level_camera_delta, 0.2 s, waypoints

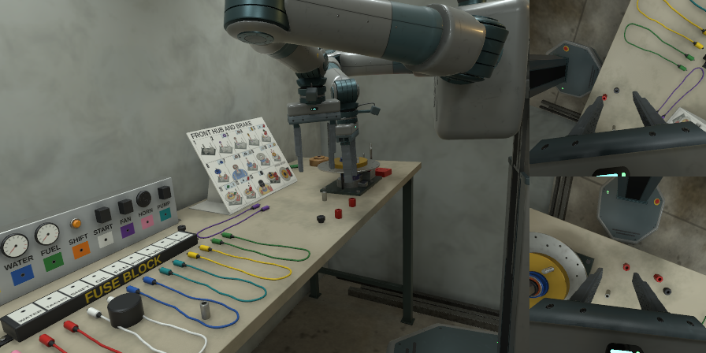R 244 301 1131, 3 100 0, -38 1 -92, 70. L 116 218 955, 0 100 8, -100 1 -1, 70. Base. Camera 394, -2 24 97, 100 9 0

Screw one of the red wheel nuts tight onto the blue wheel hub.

R497533473500486504500 L446494406493500500500 B500499500
